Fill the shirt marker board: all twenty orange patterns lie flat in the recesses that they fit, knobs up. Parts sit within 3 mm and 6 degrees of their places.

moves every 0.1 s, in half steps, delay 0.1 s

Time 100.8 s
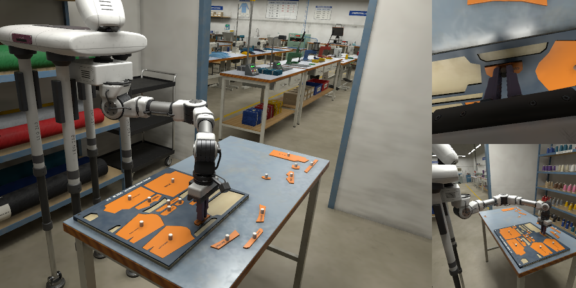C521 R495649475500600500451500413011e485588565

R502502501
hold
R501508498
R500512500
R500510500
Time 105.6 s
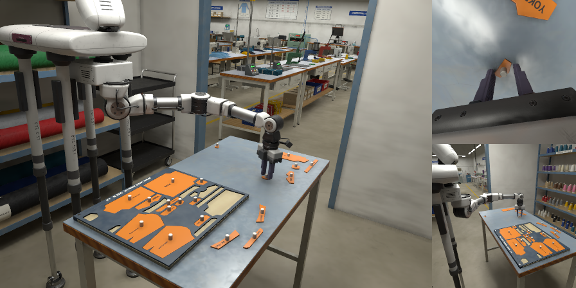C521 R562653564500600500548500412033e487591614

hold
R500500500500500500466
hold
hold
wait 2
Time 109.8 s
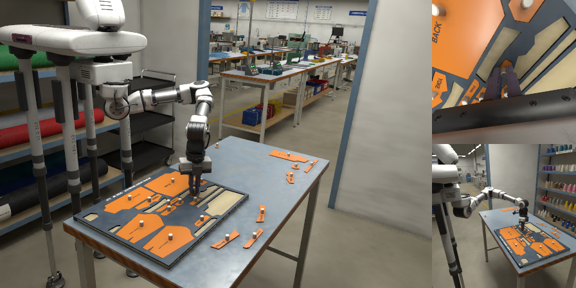C521 R487650517500600499597500525011e487577606

hold
hold
R500500500500500500523
hold
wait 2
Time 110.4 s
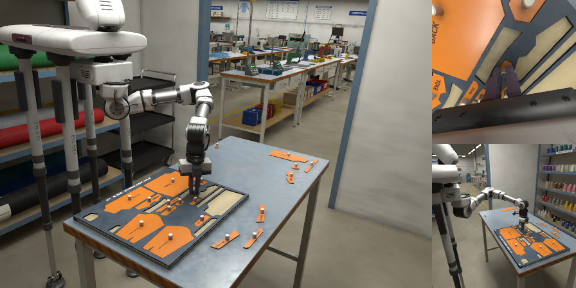C521 R487651517500600499597500525017e487578606

hold
hold
hold
hold
R502474501
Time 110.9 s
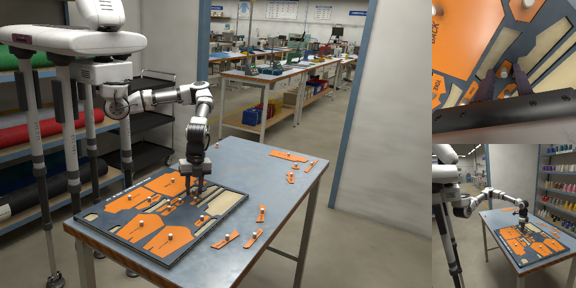C521 R487651517500600499597500525034e487578606

R502450504
R504452517
R506468536500504500500
R512480573500508500500
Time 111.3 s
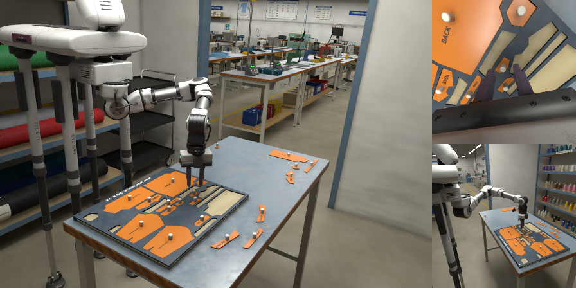C521 R488642521500600499597500524034e486573611

R520486606500512500500e471500603
R523492621500514500500
R522498626500514500500
R524498627502514501500
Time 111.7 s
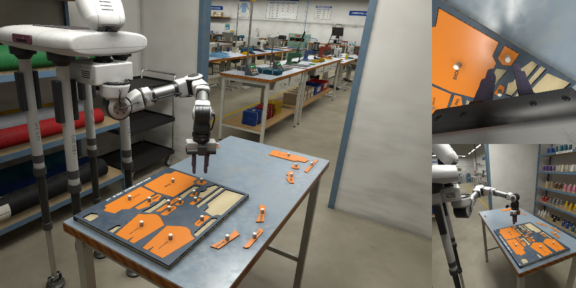C521 R493640546501600499599499514034e477573635

R524500627502514501500
R522502629500514500500
R522500629500514500500
R524500627500516500500
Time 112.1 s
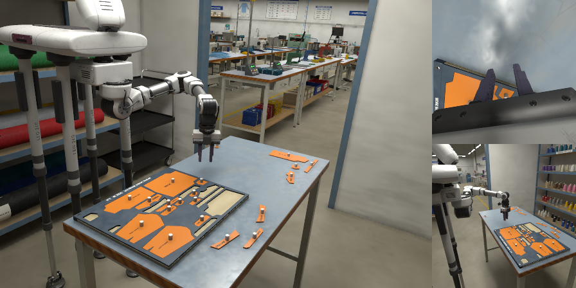C521 R498640578500600499600500502034e461575657

R524500627501516498500
R525500628503514500500
R525500628502514501500
R524502627500514500500
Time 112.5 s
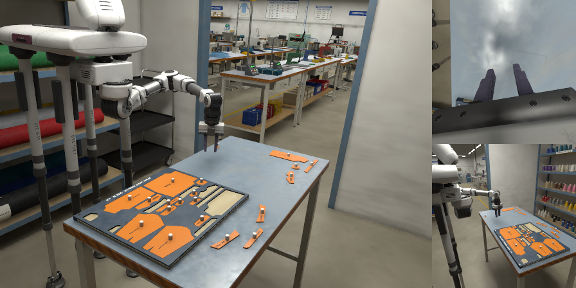C521 R503640603500600499600500492034e444577671

R522502629501514498500
R522502629503514500500
R524504627502514501500
R523506624500514500500
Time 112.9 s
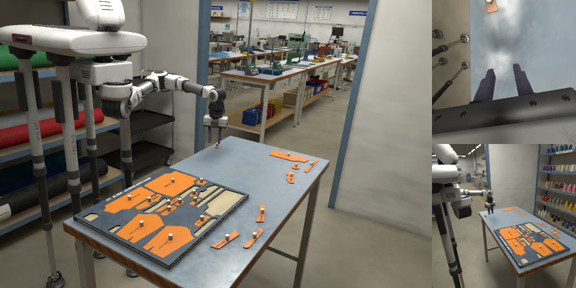C521 R508641631500600500598500481034e431579678

R520508616501514498500
R514512585501510498500
R510516553500506500500e493520505
R506512524
